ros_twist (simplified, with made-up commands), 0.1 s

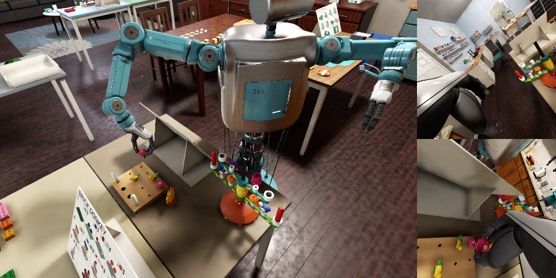R 250 -548 949, 19 -20 -96, 9 98 -18, 27, tips 15 24 125, 21 65 126, 4 66 125. L 402 252 1145, 21 -15 -97, -79 56 -26, 59, tips 15 -10 125, 22 -84 126, 4 -84 126. Base. Camera 959 -301 1628, -74 4 -67, 8 100 -3

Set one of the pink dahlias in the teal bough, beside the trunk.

right_twist: {linear: {x: 0.072, y: 0.219, z: 0.131}, angular: {x: 0.00, y: 0.01, z: 0.21}}
right_gripper: {position: 0.012}
right_thumb: {thumb_x: 0.000, thumb_y: 0.000, thumb_z: 0.000}
right_index: {index_x: 0.000, index_y: 0.000, index_z: 0.000}
right_middle: {middle_x: 0.000, middle_y: 0.000, middle_z: 0.000}
left_twist: {linear: {x: 0.000, y: 0.000, z: 0.000}, angular: {x: 0.00, y: 0.00, z: 0.00}}
left_gripper: {position: 0.060}
left_thumb: {thumb_x: 0.000, thumb_y: 0.000, thumb_z: 0.000}
left_index: {index_x: 0.000, index_y: 0.000, index_z: 0.000}
left_middle: {middle_x: 0.000, middle_y: 0.000, middle_z: 0.000}
cmd_vel: {linear: {x: 0.000, y: 0.000}, angular: {z: 0.00}}
